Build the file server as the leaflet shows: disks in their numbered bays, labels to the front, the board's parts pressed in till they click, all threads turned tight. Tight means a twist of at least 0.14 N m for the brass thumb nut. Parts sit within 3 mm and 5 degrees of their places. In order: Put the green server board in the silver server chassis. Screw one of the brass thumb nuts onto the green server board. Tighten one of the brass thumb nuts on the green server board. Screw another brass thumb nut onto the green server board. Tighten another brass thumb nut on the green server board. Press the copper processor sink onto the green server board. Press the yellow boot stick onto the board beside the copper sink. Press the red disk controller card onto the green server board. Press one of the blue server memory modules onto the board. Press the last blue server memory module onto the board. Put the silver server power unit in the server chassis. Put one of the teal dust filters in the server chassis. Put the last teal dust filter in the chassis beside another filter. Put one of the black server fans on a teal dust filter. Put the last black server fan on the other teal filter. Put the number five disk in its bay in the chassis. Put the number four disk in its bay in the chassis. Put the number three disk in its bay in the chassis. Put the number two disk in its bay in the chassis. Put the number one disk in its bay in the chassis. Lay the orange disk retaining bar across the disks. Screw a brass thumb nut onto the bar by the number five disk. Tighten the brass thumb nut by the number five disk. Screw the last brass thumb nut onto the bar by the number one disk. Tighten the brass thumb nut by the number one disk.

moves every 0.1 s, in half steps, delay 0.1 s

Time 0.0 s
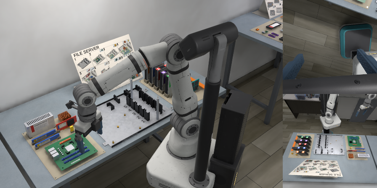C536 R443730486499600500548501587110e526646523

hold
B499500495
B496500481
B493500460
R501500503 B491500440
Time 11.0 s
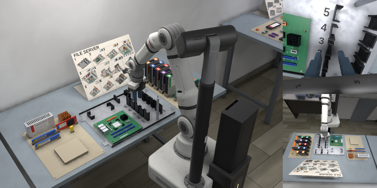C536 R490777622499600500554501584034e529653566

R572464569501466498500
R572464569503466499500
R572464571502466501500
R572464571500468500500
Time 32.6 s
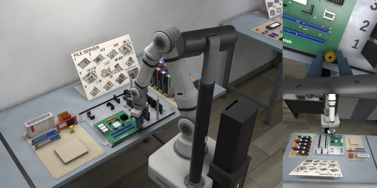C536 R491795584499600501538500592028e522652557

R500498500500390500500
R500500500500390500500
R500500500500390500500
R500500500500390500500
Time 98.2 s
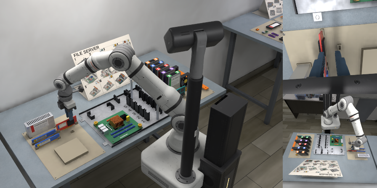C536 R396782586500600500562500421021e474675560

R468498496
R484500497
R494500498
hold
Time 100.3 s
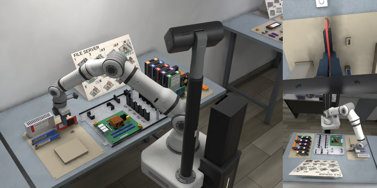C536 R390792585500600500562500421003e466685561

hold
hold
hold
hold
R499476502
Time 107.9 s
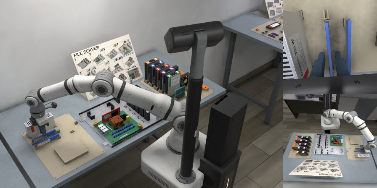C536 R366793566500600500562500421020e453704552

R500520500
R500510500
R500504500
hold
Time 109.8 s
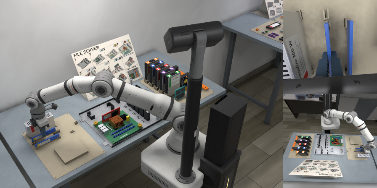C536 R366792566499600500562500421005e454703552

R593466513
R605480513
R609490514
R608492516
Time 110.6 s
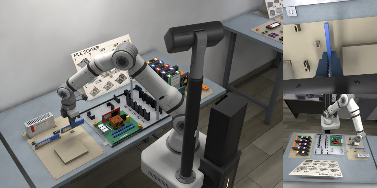C536 R407783571499600500562501421005e480669553

R609492514
R609492514
R608494516
R608496516
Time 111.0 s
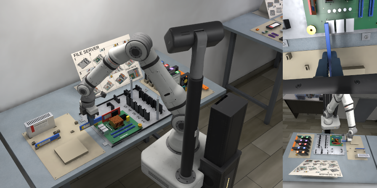C536 R430782574499600500562501421005e495658554

R606498515
R606500515
R603506514
R593516513
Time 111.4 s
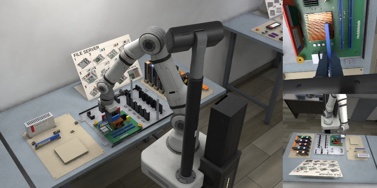C536 R454781577499600500562501421005e509651553

R556534508
R522546503
R502538501
R500520500
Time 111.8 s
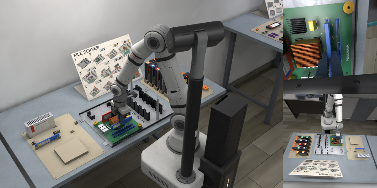C536 R467788579499600500562501421005e511651555

R500506500
R500502500
hold
hold
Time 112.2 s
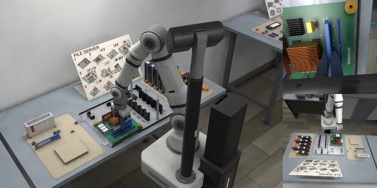C536 R467791579500600500562501421005e509652557

R500504500
R500510500
R500514500
R500518500
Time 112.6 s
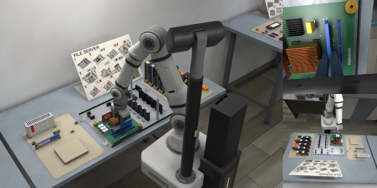C536 R467792579500600500562500421005e508652557

R500522500
R500530500
R500536500
R500540500
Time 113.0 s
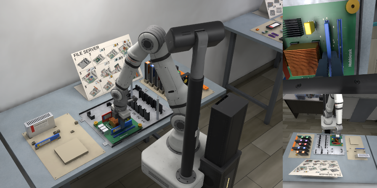C536 R467794579499600500562501421005e506653558

hold
R500534500
R500522500
R500510500
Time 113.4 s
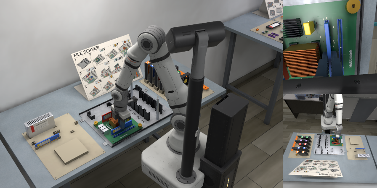C536 R467794579499600501562501421005e506653558

R500506500
hold
hold
R500500500
hold
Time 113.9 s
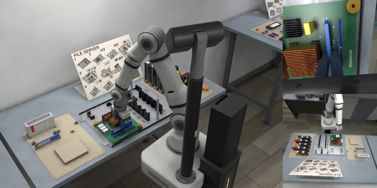C536 R467794579499600500562501421005e506653558

hold
hold
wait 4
R500500500500500500510
R500500500500500500507
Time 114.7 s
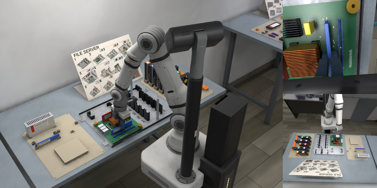C536 R467794579499600500562501421005e506653558

hold
hold
hold
R500488500
R500468500
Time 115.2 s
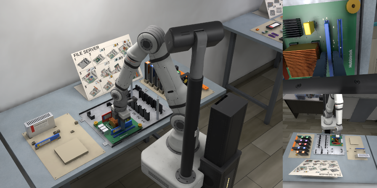C536 R467794579499600500562500421012e506653558

R485454495
R457450488
R428466483
R408488479500500500508
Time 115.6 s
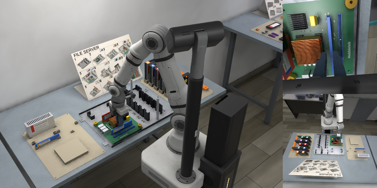C536 R463786578499600500562501421012e511651554

R396502477
R395504475
R395504475
R395506475
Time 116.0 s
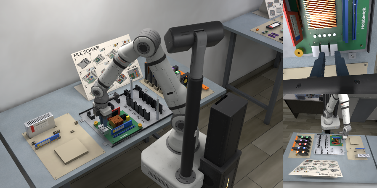C536 R441784573500600500562501421020e500655553

R394506477
R395506475
R397504475
R397504475
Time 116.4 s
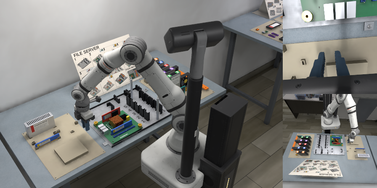C536 R419785568500600500562500421020e486664552

R395504475
R395506475
R395506475
R397504475
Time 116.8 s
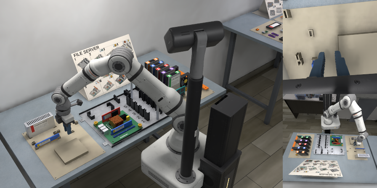C536 R396786563500600500562500421020e472675550

R408504479
R426504483
R449502488
R468500494
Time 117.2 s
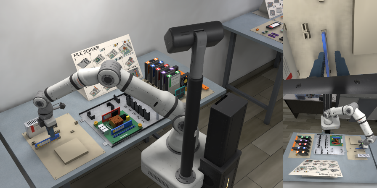C536 R376788558500600500562500421020e460690548

R484500497
hold
hold
R500502500
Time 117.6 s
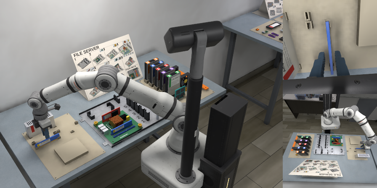C536 R372788557499600500562501421020e458694547

R500518500
R500534500
R502540501
R502534501
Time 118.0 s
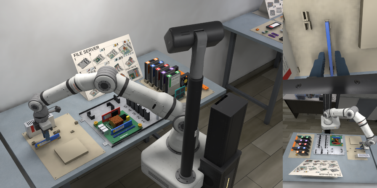C536 R372793558499600500562501421020e457695547

R500522500
R500510500
R500504500
R500500500500500500493
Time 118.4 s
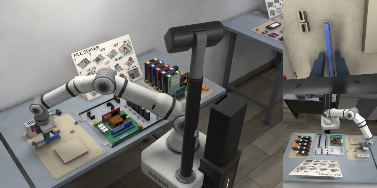C536 R372797558499600500562501421020e456698548

hold
hold
hold
R500498500500500500495
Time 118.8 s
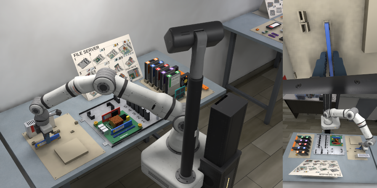C536 R372797558499600500562501421013e456698548

hold
R500500500500500500497
hold
hold
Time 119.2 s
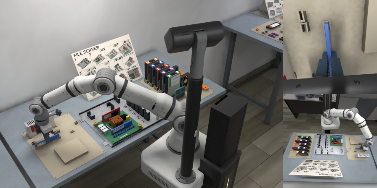C536 R372797558499600500562500421005e456698548

hold
R502478501
R508458501
R538452506
R572462512
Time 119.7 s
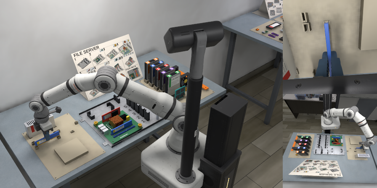C536 R373791558499600500562501421005e457695548

R593474517
R601484518
R603488518
R605488519
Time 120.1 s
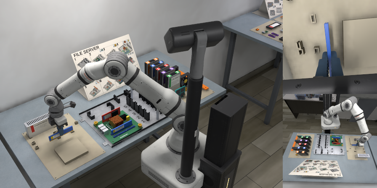C536 R393787561499600500562501421005e469679549

R605488519
R603488518
R603488518
R603488518
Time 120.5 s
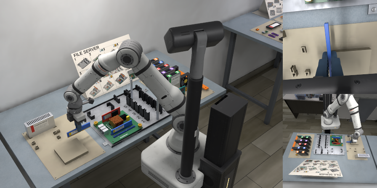C536 R415784565499600500562501421005e483665550

R603488518
R603488518
R603490518
R603494518
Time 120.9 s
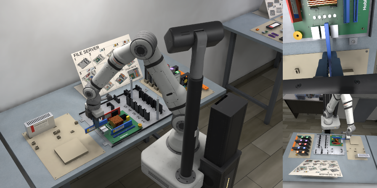C536 R438782569499600500562501421005e498656551

R603498518
R603504518
R600512517
R587520515
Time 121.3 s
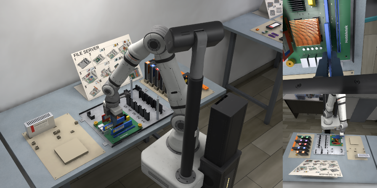C536 R460782573499600500562501421005e512650551

R556532509
R523540505
R506534502
R500520500
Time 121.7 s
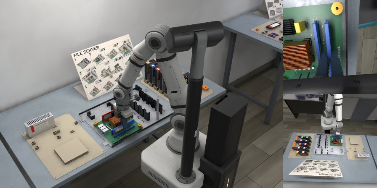C536 R470789574500600500562500421005e514650553

hold
hold
R500500500
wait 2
R500504500
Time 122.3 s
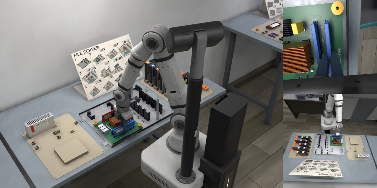C536 R470791574499600500562501421005e511651554

R500508500
R500514500
R500518500
R500522500
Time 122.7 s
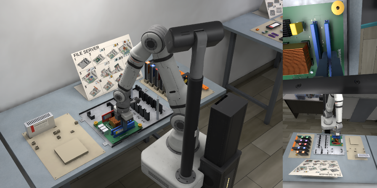C536 R470793574499600500562501421005e510651555

R500530500
R500536500
R500538500
R500536500
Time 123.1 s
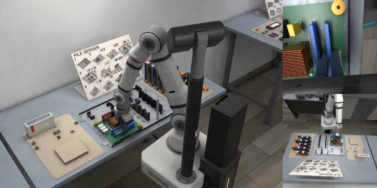C536 R470794574499600500562501421005e508652556

R500534500
R500522500
R500508500
R502506501
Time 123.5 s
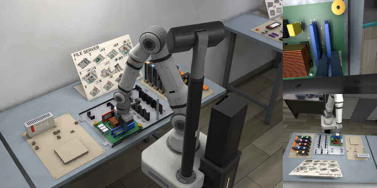C536 R470794574499600500562501421005e508652556

hold
hold
R500500500
hold
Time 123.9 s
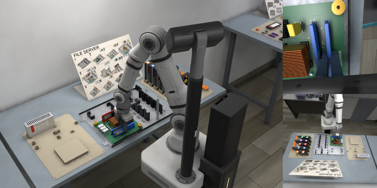C536 R470794574499600500562501421005e508652556

hold
hold
R500500500500500500510
R500500500500500500507
hold
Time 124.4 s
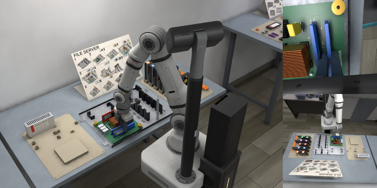C536 R470794574499600500562501421009e508652556

hold
R500492500
R500472500
R489454501
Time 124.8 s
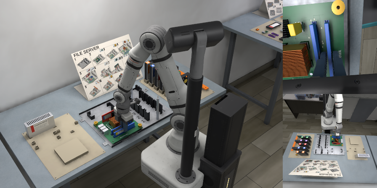C536 R470793574499600500562501421012e509652556

R461446502499500502500
R429454505
R404472505497500501500
R391486507497500503540
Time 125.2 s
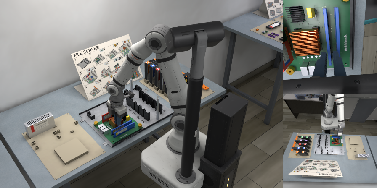C536 R460783575498600500562501421012e513650552

R388492508497500503540
R388492508497500503540
R387492506496500505540
R386492508498500506532
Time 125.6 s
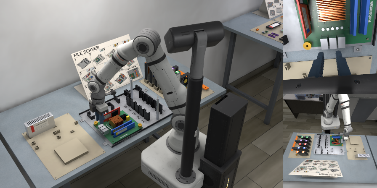C536 R436781577497600497562500421028e501655555

R386492508499500504500
R387492506499500504500
R389494506496500505500
R388492508
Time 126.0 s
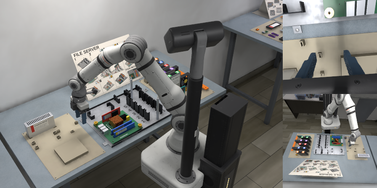C536 R411779579494600496561500421056e487663557

R386492508499500504500
R387492506498500506500
R388492508
R388492508496500505500
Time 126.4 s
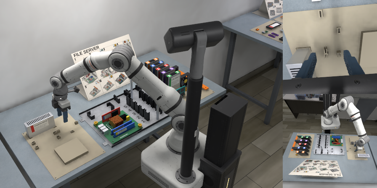C536 R387777580492599494562501421056e474676559

R387494506
R397494507499500504500
R416494507499500504500
R437494505499500504500
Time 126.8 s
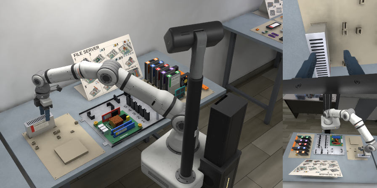C536 R365776582490599492562500421056e460696561

R461496502
R481498500
hold
R499498502499500502500
